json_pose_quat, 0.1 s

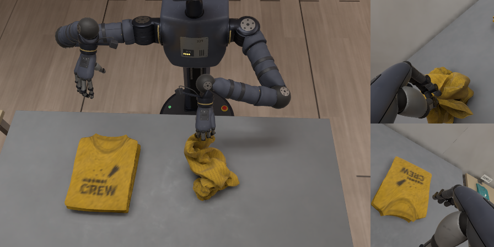R 380 -370 1183, -8 2 -100, 95 -29 -9, 96, tips 15 -12 123, 21 106 124, 4 106 125, -13 107 122, -28 104 102. L 510 42 1023, 8 1 -100, -100 0 -8, 0, tips 12 -42 123, 23 -52 126, 4 -55 124, -12 -49 122, -28 -50 109. Base. Camera 1087 54 2179, -48 -6 -88, -5 100 -4
{"right": {"position": [0.380, -0.370, 1.183], "rotation": [0.034, -0.804, -0.593, 0.027], "gripper": 0.096, "thumb": [0.015, -0.012, 0.123], "index": [0.021, 0.106, 0.124], "middle": [0.004, 0.106, 0.125], "ring": [-0.013, 0.107, 0.122], "little": [-0.028, 0.104, 0.102]}, "left": {"position": [0.510, 0.042, 1.023], "rotation": [0.031, -0.706, 0.707, -0.027], "gripper": 0.000, "thumb": [0.012, -0.042, 0.123], "index": [0.023, -0.052, 0.126], "middle": [0.004, -0.055, 0.124], "ring": [-0.012, -0.049, 0.122], "little": [-0.028, -0.050, 0.109]}, "base": [0.000, 0.000, 0.000]}

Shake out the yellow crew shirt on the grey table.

{"left": {"position": [0.510, 0.041, 1.023], "thumb": [0.019, -0.070, 0.109], "index": [0.019, -0.035, 0.118], "middle": [0.005, -0.049, 0.122], "ring": [-0.013, -0.049, 0.121]}}
